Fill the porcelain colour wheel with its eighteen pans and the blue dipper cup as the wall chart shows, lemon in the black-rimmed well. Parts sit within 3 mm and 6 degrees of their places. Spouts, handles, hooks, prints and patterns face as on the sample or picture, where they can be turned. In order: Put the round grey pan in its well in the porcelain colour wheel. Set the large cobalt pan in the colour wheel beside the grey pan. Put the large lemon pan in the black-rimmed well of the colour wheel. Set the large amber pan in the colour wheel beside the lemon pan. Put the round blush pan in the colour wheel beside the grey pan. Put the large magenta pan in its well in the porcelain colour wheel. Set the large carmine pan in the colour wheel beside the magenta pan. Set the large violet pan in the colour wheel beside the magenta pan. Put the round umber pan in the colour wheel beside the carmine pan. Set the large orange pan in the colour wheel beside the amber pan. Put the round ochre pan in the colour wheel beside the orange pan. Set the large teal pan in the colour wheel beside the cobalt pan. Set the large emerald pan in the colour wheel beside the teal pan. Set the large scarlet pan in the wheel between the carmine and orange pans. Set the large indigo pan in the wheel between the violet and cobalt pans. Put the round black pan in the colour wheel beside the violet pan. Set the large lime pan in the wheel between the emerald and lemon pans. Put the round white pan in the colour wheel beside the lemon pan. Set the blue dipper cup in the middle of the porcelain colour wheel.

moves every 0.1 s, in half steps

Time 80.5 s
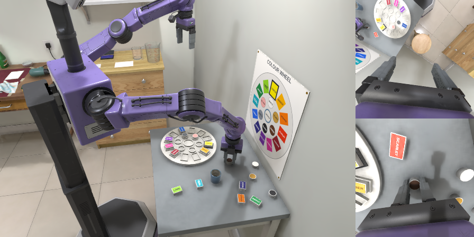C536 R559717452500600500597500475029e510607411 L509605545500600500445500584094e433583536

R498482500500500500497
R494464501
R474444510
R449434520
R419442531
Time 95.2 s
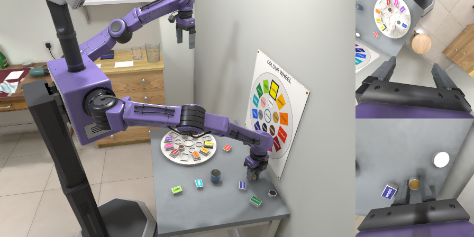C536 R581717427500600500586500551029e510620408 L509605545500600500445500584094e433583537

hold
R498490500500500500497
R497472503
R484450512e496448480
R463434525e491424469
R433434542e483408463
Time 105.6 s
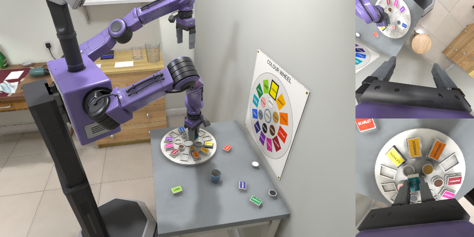C536 R517705483500600500433500426027e504588427 L509605545500600500445500584094e433583537

R498500548500552500500
R497500550502552500500
R497498550502552500500
R497498550502550500500
R497498550500552500500
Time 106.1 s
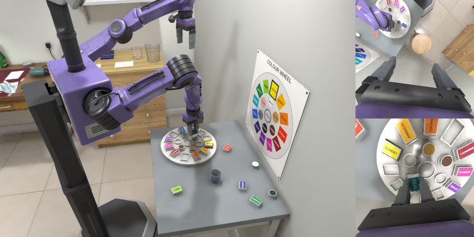C536 R517704493500600500411500455027e503589435 L509605545500600500445500584094e433583536

R498500548500552500500
R498500548500552500500
R496502548500552500500
R498502546502552500500
R497504544502552500500
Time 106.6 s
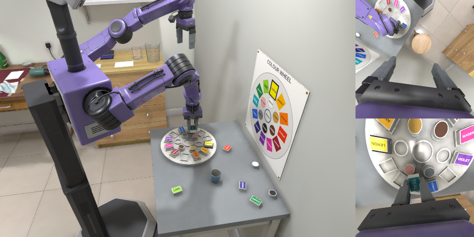C536 R517705503500600500400500490027e501592443 L510605545500600500445500584094e433583536

R497506542502550500500
R497506542500550500500
R497512533500540500500e489514535
R499516523500528500500e492514528
R501514512e496510517
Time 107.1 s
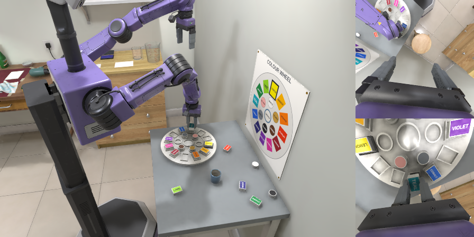C536 R516707510500600500402500519027e499594450 L509605545500600500445500584094e433583537

Re499508506
R500504500500502500500
hold
hold
hold
R498506500
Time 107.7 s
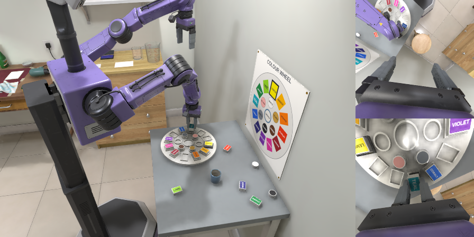C536 R516708510500600500402500521027e499595451 L510605545500600500445500584094e433583537

R498514502
R498522500
R500524500
R500522500500502502500
R500518500500502502511
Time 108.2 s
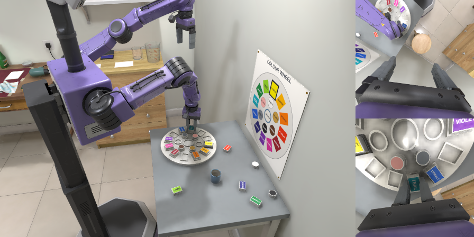C536 R516712510500600500402500521027e500598452 L510605545500600500445500584094e433583537

hold
hold
hold
R500498500
R500482500
